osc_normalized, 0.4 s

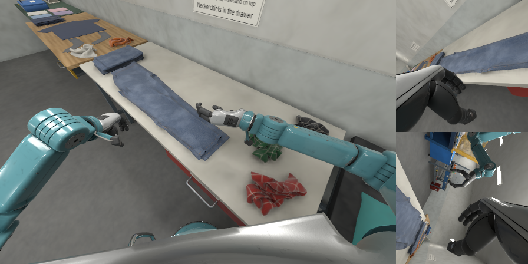R 505 -99 1045, 92 31 -24, -23 92 31, 50, tips 15 14 124, 21 79 125, 4 79 125. L 463 219 987, 9 0 -100, -100 5 -9, 50, tips 15 -14 124, 21 -79 125, 4 -79 125. Base. Head -8 52. Camera 131 -10 1390, 61 -9 -79, -14 -99 0

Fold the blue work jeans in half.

[0.288, -0.298, -0.225, 0.123, 0.674, -0.463, -0.04, 0.000, 0.000, 0.000, 0.000, 0.000, 0.000, 0.000, 0.000, 0.000, 0.000, 0.000, 0.000, 0.000, 0.000, 0.000, -0.04, 0.000, 0.000, 0.000, 0.000, 0.000, 0.000, 0.000, 0.000, 0.000, 0.000, 0.000, 0.000, 0.000, 0.000]
